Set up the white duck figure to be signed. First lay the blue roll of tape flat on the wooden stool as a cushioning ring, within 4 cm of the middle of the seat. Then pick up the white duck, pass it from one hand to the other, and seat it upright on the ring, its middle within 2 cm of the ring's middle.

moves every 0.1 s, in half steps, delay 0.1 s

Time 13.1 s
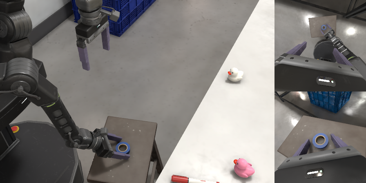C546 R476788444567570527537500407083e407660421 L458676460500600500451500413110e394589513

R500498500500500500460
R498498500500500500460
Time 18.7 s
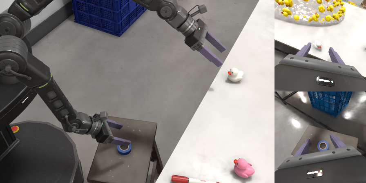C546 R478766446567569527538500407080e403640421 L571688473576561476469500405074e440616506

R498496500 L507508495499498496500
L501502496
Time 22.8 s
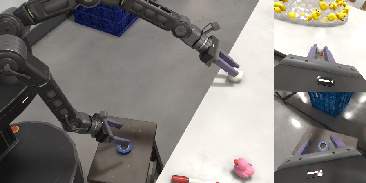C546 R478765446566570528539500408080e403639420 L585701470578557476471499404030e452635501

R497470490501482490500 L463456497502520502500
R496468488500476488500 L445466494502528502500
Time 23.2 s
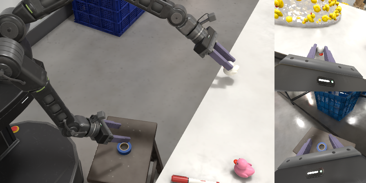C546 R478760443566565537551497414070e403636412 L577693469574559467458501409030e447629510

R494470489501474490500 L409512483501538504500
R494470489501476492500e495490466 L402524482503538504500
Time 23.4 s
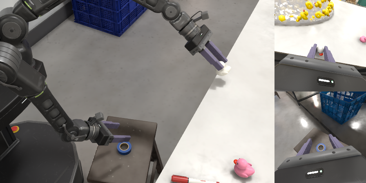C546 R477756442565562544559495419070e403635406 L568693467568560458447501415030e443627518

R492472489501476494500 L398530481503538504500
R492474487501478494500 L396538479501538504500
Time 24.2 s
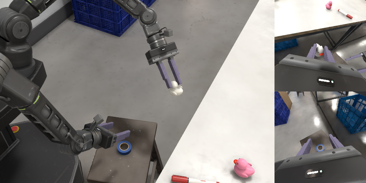C546 R475745437550558565583491444070e401631394 L524711459533564431410501457030e432635542

R493480491502480502500 L407552483500538500500
R493482491502480502500 L411552483500536502500
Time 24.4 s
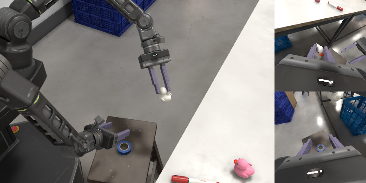C546 R474743436544557569587492451070e401631393 L514717457522564426404500471030e431639545

R493482495503480504500 L411552483500536502500
R493484495503482504500 L413552484500536500500
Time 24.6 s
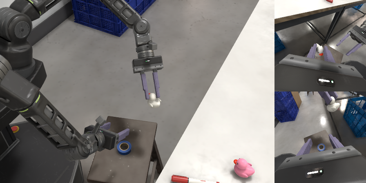C546 R473741435538557572590493458070e401631393 L504723455512564424401499484030e431644547

R494484499503482504500 L413550484500536498500
R494490501503480504500 L413548486500534498500
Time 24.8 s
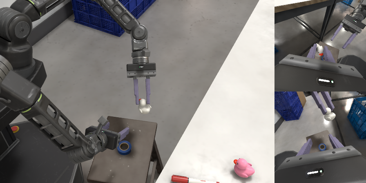C546 R473739434532557575593495464070e401632393 L494729453501564423400499498030e431648548

R494494503503482504500 L415542488500528498500
R497498505502488502500 L432532490500518500500
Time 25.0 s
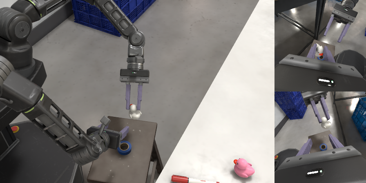C546 R472738434525557578596497471070e402634394 L485735451492563423401501511030e431651549

R497500507502492500500 L452520493500510500500
R499500504 L469510494
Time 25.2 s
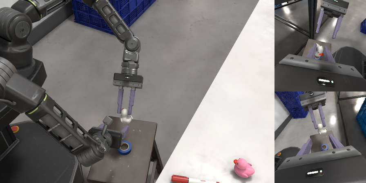C546 R472738435521557580597498476070e403636394 L477739450486563424402501519030e431653549

R498500502500498500500 L484504498
L494500499
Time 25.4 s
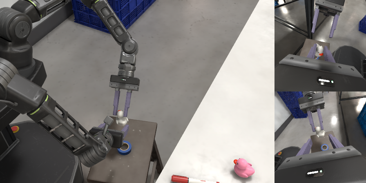C546 R472738435519556580598498478070e403637394 L474741449485563424402501521030e431653550

hold
hold
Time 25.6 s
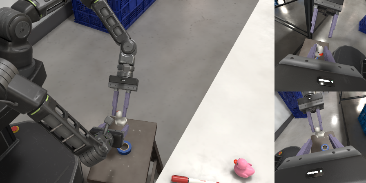C546 R472738436519557580598498479070e403637394 L473741449485563424402501521030e430653550

hold
R501504510
R503514520502500498500
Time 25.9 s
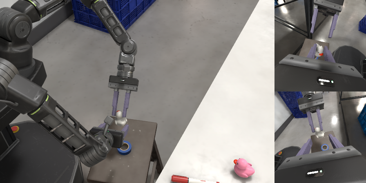C546 R472738436519557580598498478070e403637394 L473741449485563424402501521030e430653550

R505522532504498497500 L498498500
R507526537
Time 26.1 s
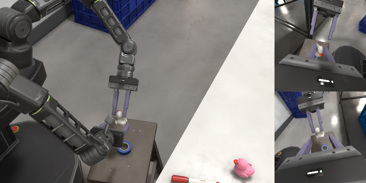C546 R472740438519556581598498479070e404639395 L473741449485563424402501521030e430653550

R507524537502498500500
R505522534
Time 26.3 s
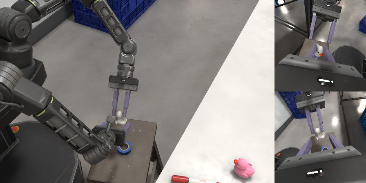C546 R473743442518555581598498480070e405642397 L473741449485563424402501521030e430653550

R504518528
R503512522
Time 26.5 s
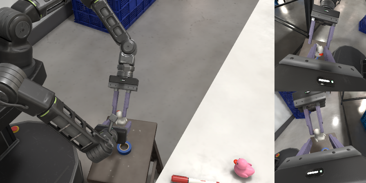C546 R474746446517555582598498480070e406646398 L473741449485563424402501521030e430653550

R502508514
R501504508
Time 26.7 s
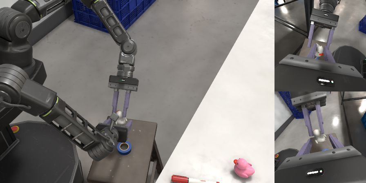C546 R475748449517555582598498481070e407647399 L473741449485563424402501521030e430653550

R501500504
hold
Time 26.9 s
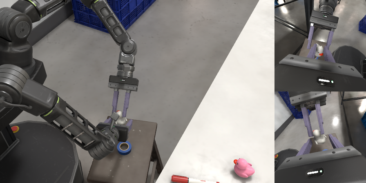C546 R475748450518555582598498480070e407648400 L473741449485563424402501521030e430653550

R498498500
hold
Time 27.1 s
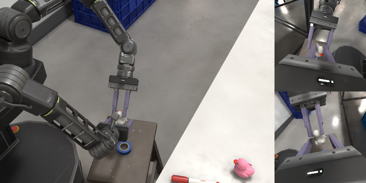C546 R475749450518555582598498480070e407648400 L473741449485563424402501521030e430653550

R498498498500500498460
R498498498500500498460
R498498500500500500460
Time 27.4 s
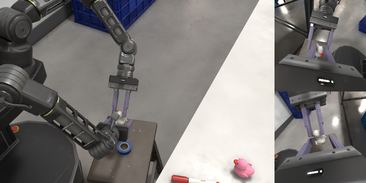C546 R475748450518555582598497480070e407648400 L473741449485563424402501521030e430653550

hold
R498498498500500500460
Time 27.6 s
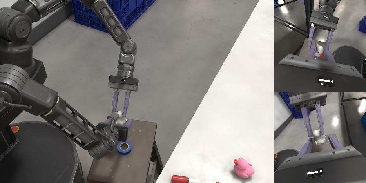C546 R475748450518555582598497480060e407648400 L473741449485563424402501521030e430653550

R500498498500500500460
R500498498500500500490
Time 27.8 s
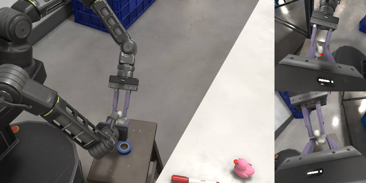C546 R475748450518555582598498480049e407648400 L473741449485563424402501520030e430653550

R500498498500500500490
R500498498500502500490
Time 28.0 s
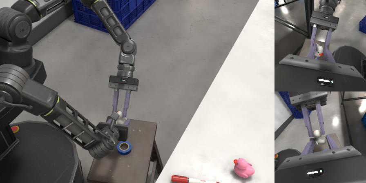C546 R475748450517555582598498481049e407648400 L473741449485563424402501520030e430653550

hold
hold
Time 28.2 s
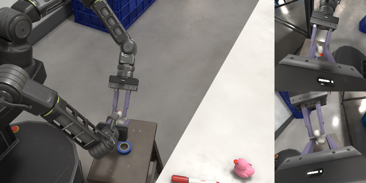C546 R475748450518555582598498480049e407648400 L473741449485563424402501520030e430653550

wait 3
L496498501502500500518
hold
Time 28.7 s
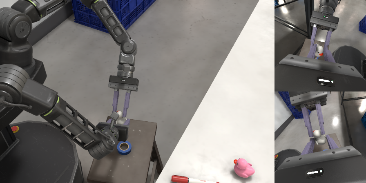C546 R475748450518555582598498480049e407648400 L473741449485563424402501520030e430653550

hold
hold
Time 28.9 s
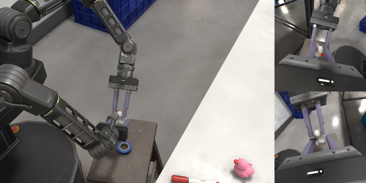C546 R475748450518554582598498480049e407648400 L473741449485564424402501520031e431653550

hold
hold
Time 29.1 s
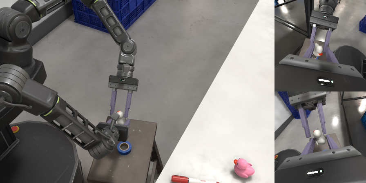C546 R475748450518555582598498480049e407648400 L473741449485564424402501520048e430653550

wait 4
L499494504
L502484514
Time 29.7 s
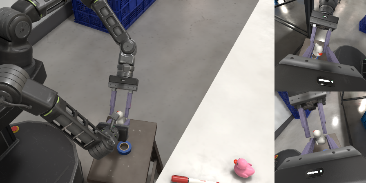C546 R475748450518555582598498480049e407648400 L473741449485564424402501520048e430653550

L505472532
R498500500 L509458547
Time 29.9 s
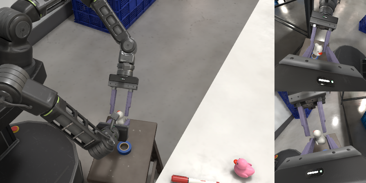C546 R475748450518555582598498480049e407648400 L473739451485564425402501520048e430652550

R499514496498502500500 L510452553
R501536490496506501500 L510456551
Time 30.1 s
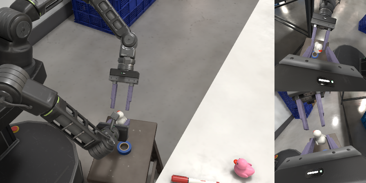C546 R475749450518555582598498480049e407648400 L474735456485564425402501520048e427648552

R504560485494512501500 L508462543
R505578481490518503500 L505468534
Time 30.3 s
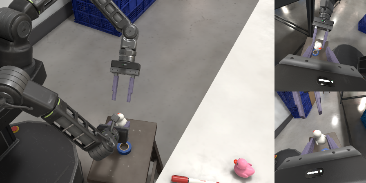C546 R475753449519556581598498478049e407650400 L476730462485564425402501520048e423645554

R505578479491520505500 L504474526
R504562483492514503500 L503480520
